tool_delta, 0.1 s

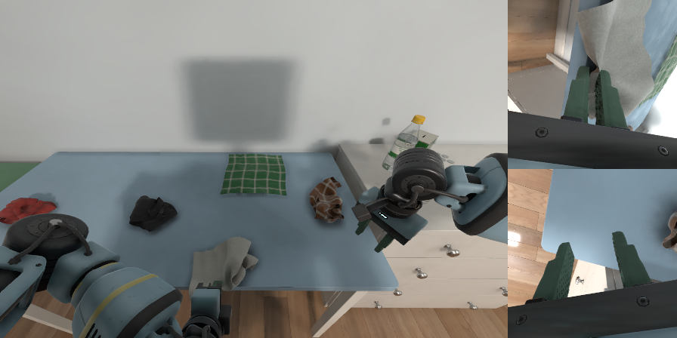R 281 426 248, 0 100 0, -51 0 86, 41. L -88 515 166, 1 67 74, 0 -74 67, 8. Base. Head 0 40. Camera 1338, 0 64 77, 100 0 0

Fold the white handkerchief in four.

L500501499500500500515 B500500500
